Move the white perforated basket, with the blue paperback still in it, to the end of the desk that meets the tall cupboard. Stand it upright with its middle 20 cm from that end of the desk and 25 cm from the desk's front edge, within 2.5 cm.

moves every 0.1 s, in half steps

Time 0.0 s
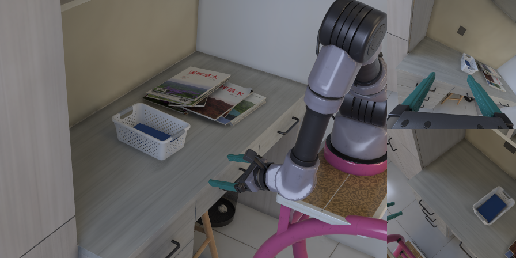C531 R531731585435538566554461575080e589611541

R502498499500500500497
R495502512499502498500
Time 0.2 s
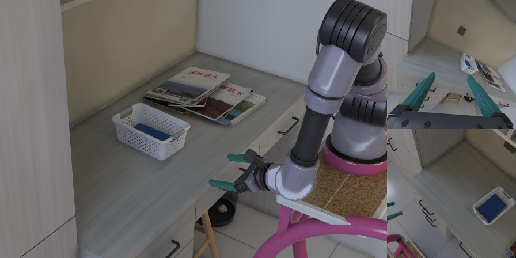C531 R531731585435538566554461575080e589611541

R486506529501504496495
R474512552502506493500
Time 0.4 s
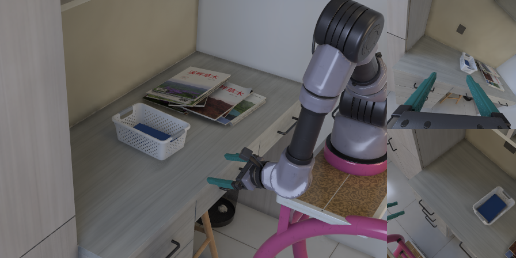C531 R529732589437539567554460574075e586611541

R462516570502508491497
R456520584501510489500
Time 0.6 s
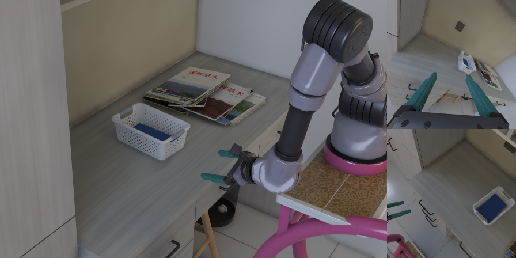C531 R525734597441541570555458572072e581612544

R452520592498510488497
R449520595497510490500
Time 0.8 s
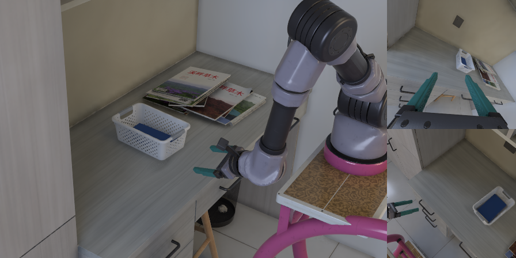C531 R520736607445544572556456570069e574614547

R447520595495510491497
R449520595494508493500
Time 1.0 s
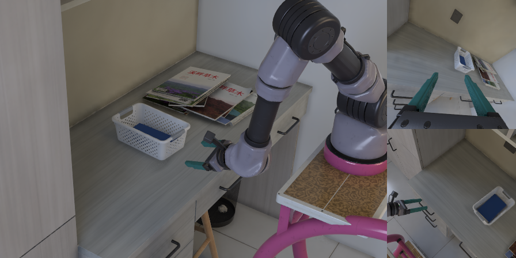C531 R514739617450546573557455568066e567615553

R450518592492508494500
R448518593493508496500
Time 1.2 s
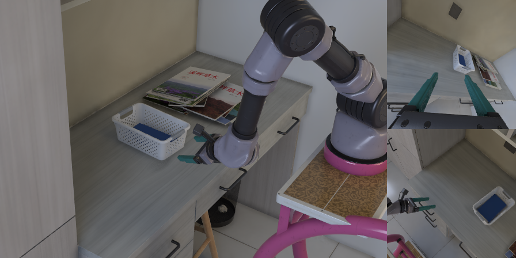C531 R509741626453549573559456568066e561616558

R447518595493506498495
R448518593493504498500
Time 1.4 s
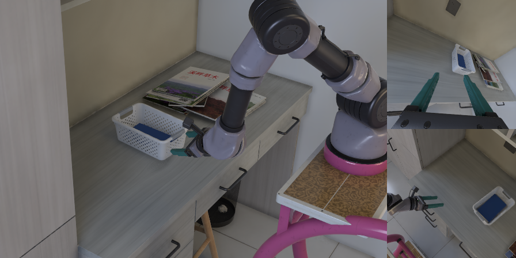C531 R503743636455551573560457568061e555618565

R446518593491504498497
R446518591492502500500e451520567
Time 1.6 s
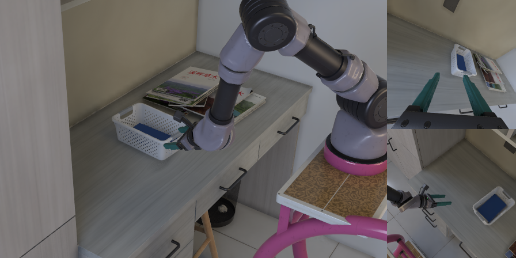C531 R498745646456554572561459568058e550620572

R446520591492500502500e452524569
R446520591492500502500e455524574
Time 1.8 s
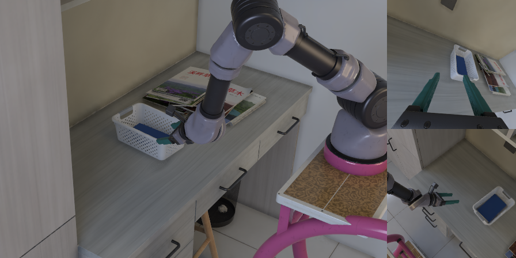C531 R492748656456555571561461569058e545622579

R446520593492498502495
R445520589493498504500
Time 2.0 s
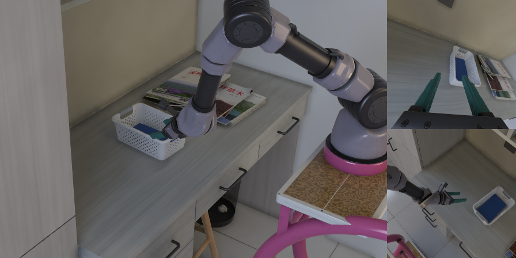C531 R486750666455557569561463570053e540625587

R445522589493496504497
R445524589493496506500
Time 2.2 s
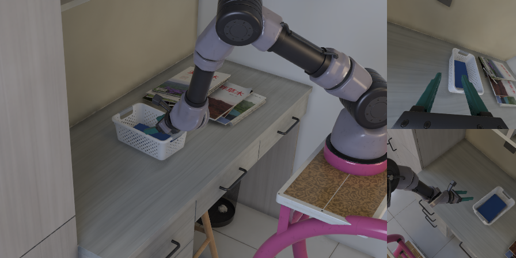C531 R480752675454558567561465571050e536627596

R445528589493496506500
R447530583495494506500
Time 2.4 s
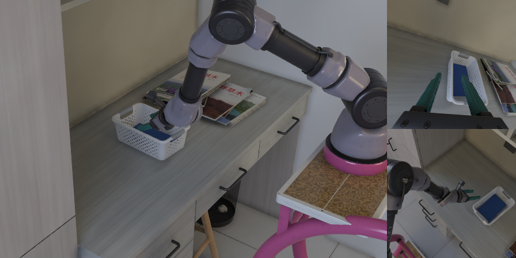C531 R474756685452558566561468573050e533631606

R450530578495494506500
R460528562495494506500
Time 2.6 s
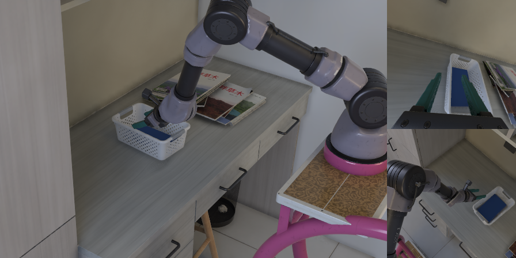C531 R469759693450558564560470574050e531635615

R470526547497496505500e487534554
R483516526e492524529
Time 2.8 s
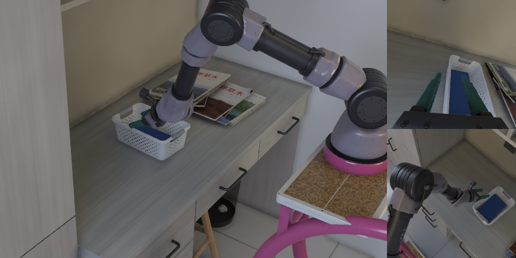C531 R467762697448558563559472575050e530639621

R493506511499498502500e496510514
hold
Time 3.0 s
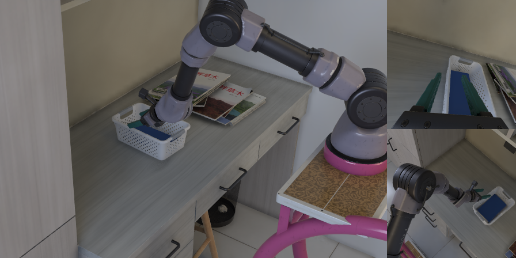C531 R466763698447558562559472576050e529640623

hold
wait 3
R501494496
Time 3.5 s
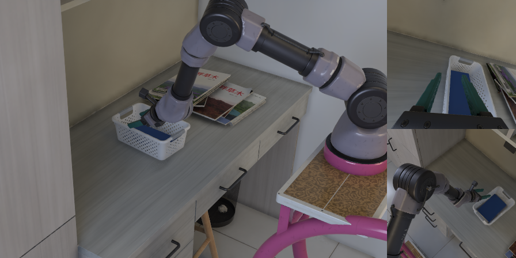C531 R466763698447558562559473576050e530640623

hold
hold
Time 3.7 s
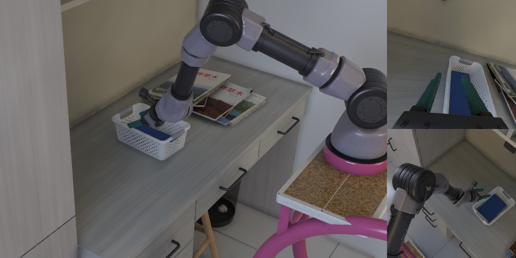C531 R466762697447558562559473576050e530640622

hold
R498516507
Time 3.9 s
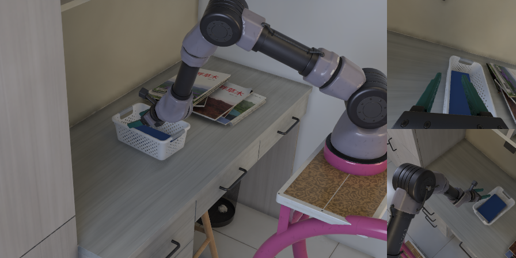C531 R466762698447558562559473576050e530640622

R491536517
R485554527
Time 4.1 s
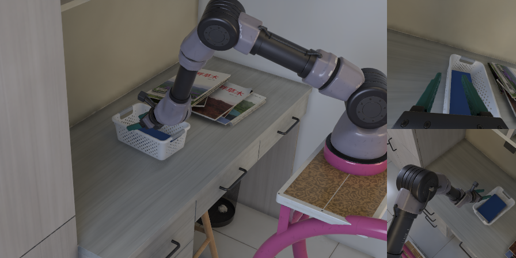C531 R465767700447558562559472576050e528644624

R484556530
R485552527
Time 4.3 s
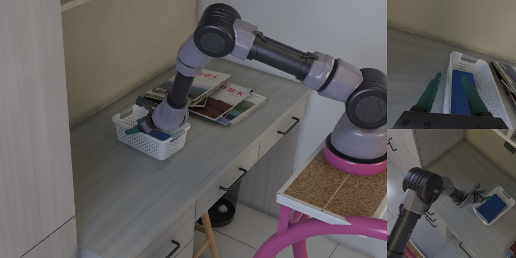C531 R463774703447558562559472576050e526650627

R487542520500498500460
R492530515500498500460
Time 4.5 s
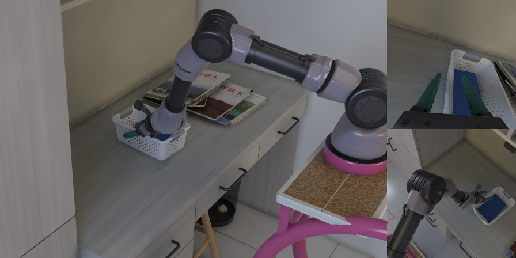C531 R462778706447558562559472576050e525655630

R495518512500500500460
R497506505
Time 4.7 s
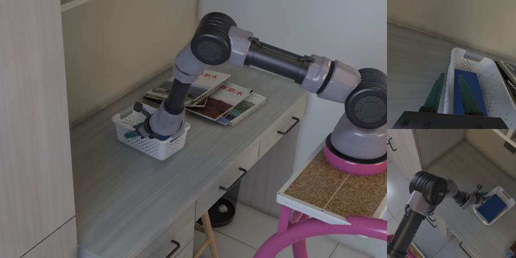C531 R461780707447558562559472576018e525657631

R501500502500500500467
hold
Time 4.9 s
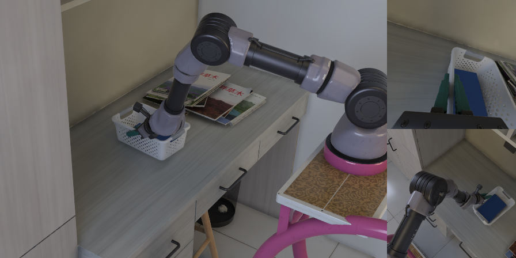C531 R461780707447558562559472576011e525658631

hold
hold
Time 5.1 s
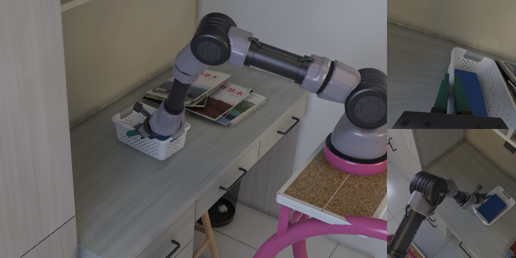C531 R461780707447558562559472576010e525658631

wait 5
R502496501
hold
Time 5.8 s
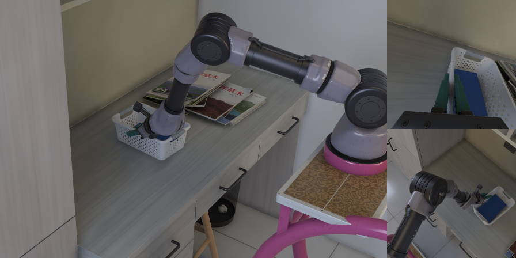C531 R461780707447558562559473576010e525658632

hold
hold
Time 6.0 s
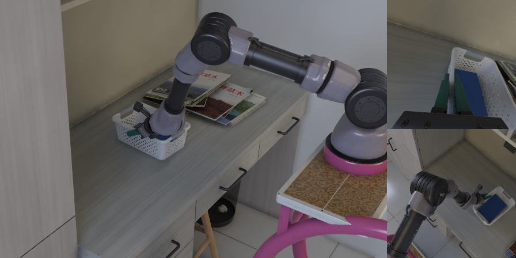C531 R461780707447558562559473576010e525658632

R499486498
R501472496
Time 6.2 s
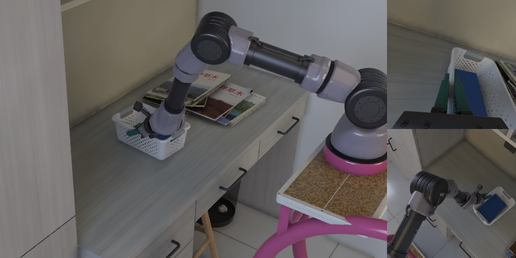C531 R461779707447558561559473576010e525657632

R500456492
R498448486502500499500
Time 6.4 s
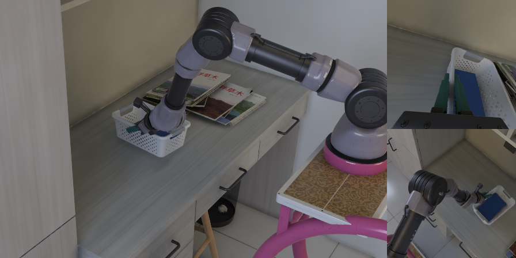C531 R461775706447558561559473576010e526654631

R495450483
R495464483
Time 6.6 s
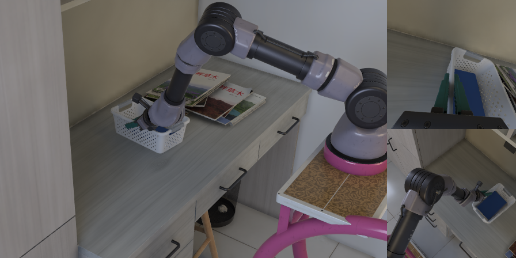C531 R460770704447558562559473576010e527650629

R498480488
hold
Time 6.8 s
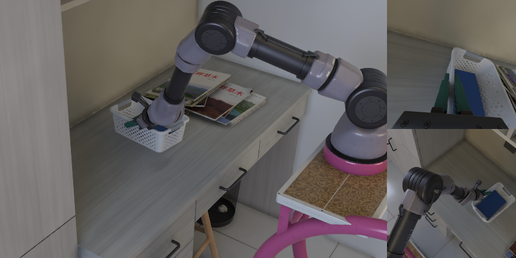C531 R460769703447558562559473576010e527648628

hold
hold
R495492483
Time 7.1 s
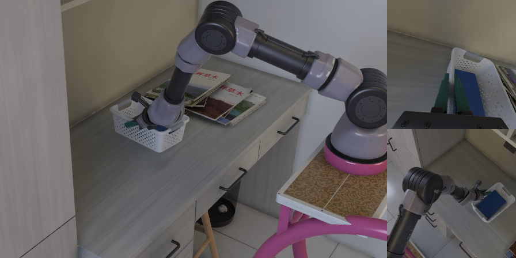C531 R460769703447558562559473576010e527648628

R487490462502496499500
R477488436502494499500e496496451
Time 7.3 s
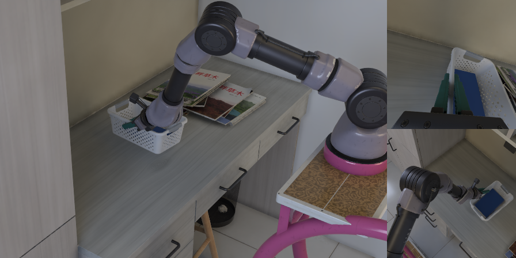C531 R458768698446558561557473577010e527648625

R473488423502490499500e495496443
R466488406501486498500e498494438
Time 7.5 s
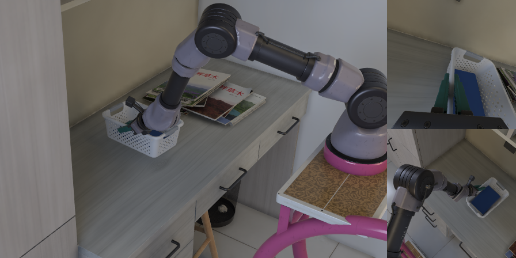C531 R454768690443558559555473579010e526647620

R463488396501484498500e499492440
R461488391502482499500e502494443
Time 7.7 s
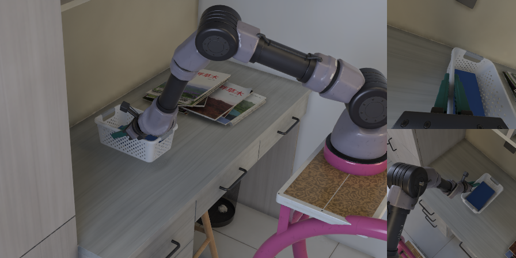C531 R450767679440558555550473582010e526646614

R461490391502480499500e503494447
R461492391502480499500e502498449
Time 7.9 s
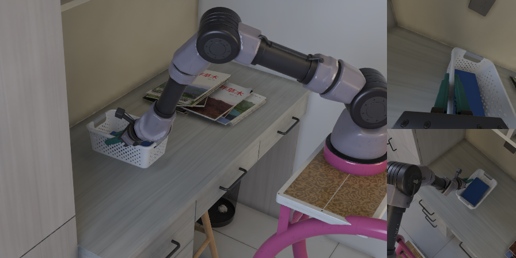C531 R445766668436558551543472586010e526646609

R459492389502480499500e503500449
R460494389500480500500e503502449
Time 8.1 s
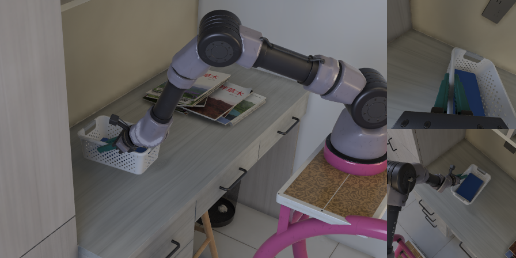C531 R441766657433558546537472588010e527645604

R461498391500480500500
R462502394502484499500
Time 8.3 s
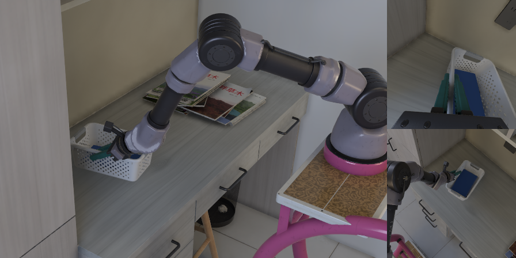C531 R436766645430558541531473591010e527646599

R463506398502486499500
R469514409502488499500
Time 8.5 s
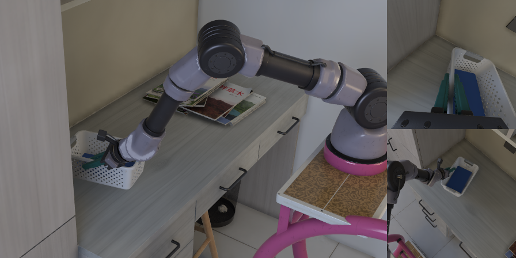C531 R432768635428558538527473592010e527648594

R473520423502492499500
R480528439502496499500
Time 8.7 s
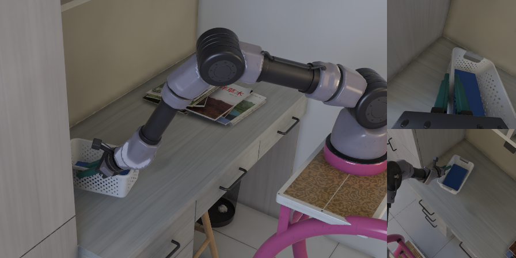C531 R429771627427558537525472593010e526651589

R486534452
R494536473
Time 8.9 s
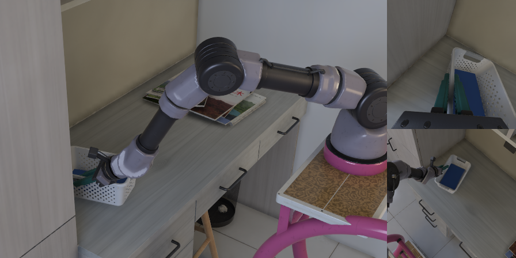C531 R427775623427558536524472593010e526656586

R497532484
R501524496
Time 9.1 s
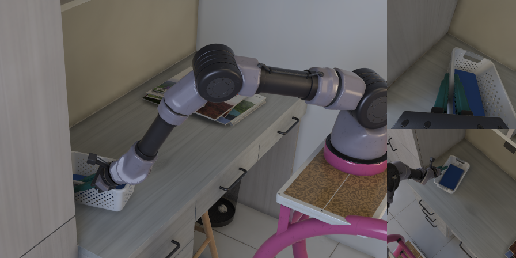C531 R427779622427558536525472593010e525659584

R501516498
hold
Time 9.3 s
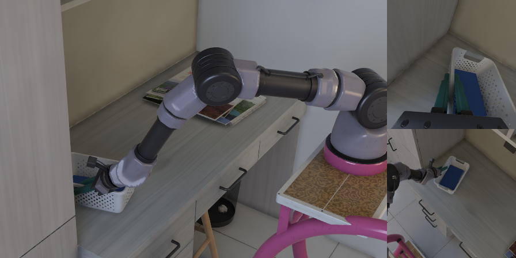C531 R427780622427558537524471593010e525662584

R502500499
hold
hold
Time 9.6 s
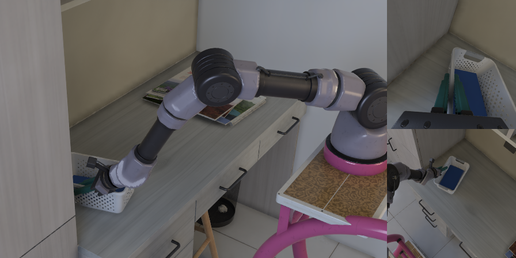C531 R427780622427558537525472593010e524662584

R502500499498500501530
hold
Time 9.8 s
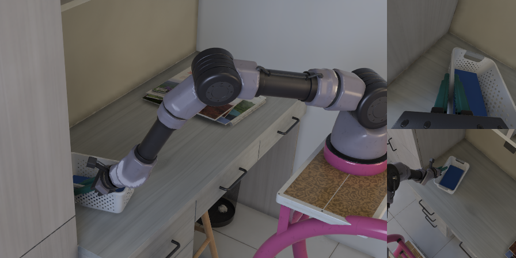C531 R427780622427558537525472593010e524662584

hold
R502498501
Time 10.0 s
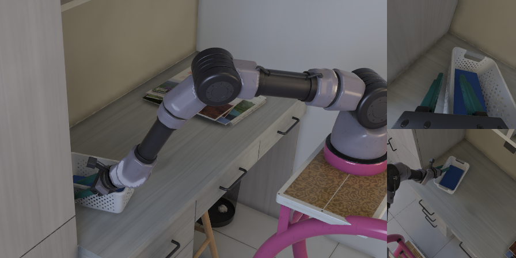C531 R427781622427558537525472593040e524662584

R502496501
hold
